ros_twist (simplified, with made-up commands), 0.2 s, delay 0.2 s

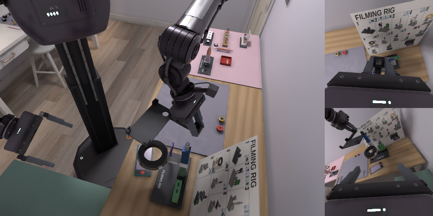R 382 -164 291, 50 71 -50, 60 -70 -39, 110. L 546 216 310, 40 22 -89, 44 -90 -2, 28. Base. Camera 807 -78 833, -56 35 -75, 50 86 3

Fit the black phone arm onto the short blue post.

right_twist: {linear: {x: -0.001, y: -0.007, z: -0.001}, angular: {x: 0.01, y: 0.00, z: 0.00}}
right_gripper: {position: 0.110}
left_twist: {linear: {x: 0.020, y: -0.048, z: -0.058}, angular: {x: 0.02, y: -0.06, z: 0.30}}
left_gripper: {position: 0.013}
cmd_vel: {linear: {x: 0.000, y: 0.000}, angular: {z: 0.00}}
